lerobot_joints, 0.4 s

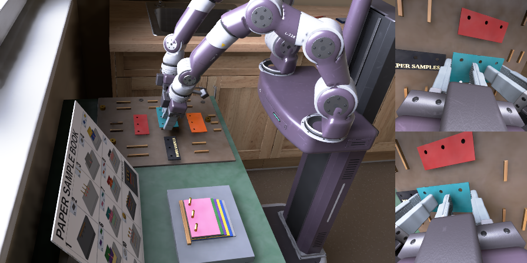R joints 0 21 37 91 33 27 -28, 473 -137 865, 14 25 -96, -1 -97 -25, 38. L joints -26 27 34 84 26 19 4, 476 -50 865, 21 -26 -94, 0 -96 26, 38. Torso joints 670. Base. Camera 622 941 1555, -20 -79 -59, -98 19 8
{"right_j1.pos": 0.3, "right_j2.pos": 21.0, "right_j3.pos": 37.5, "right_j4.pos": 90.5, "right_j5.pos": 33.4, "right_j6.pos": 26.5, "right_j7.pos": -28.5, "right_grip.pos": 41, "left_j1.pos": -26.1, "left_j2.pos": 26.9, "left_j3.pos": 34.3, "left_j4.pos": 84.3, "left_j5.pos": 26.4, "left_j6.pos": 18.5, "left_j7.pos": 3.9, "left_grip.pos": 41, "t1.pos": 669.5, "forward.pos": 0.0, "left.pos": 0.0, "turn_left.pos": 0.0}

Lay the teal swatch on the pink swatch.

{"right_j1.pos": -15.2, "right_j2.pos": 19.9, "right_j3.pos": 35.9, "right_j4.pos": 93.7, "right_j5.pos": 34.5, "right_j6.pos": 22.3, "right_j7.pos": -14.9, "right_grip.pos": 39, "left_j1.pos": -13.2, "left_j2.pos": 12.7, "left_j3.pos": 46.6, "left_j4.pos": 90.1, "left_j5.pos": 38.6, "left_j6.pos": 19.3, "left_j7.pos": -20.5, "left_grip.pos": 39, "t1.pos": 669.5, "forward.pos": 0.2, "left.pos": 0.0, "turn_left.pos": 0.0}
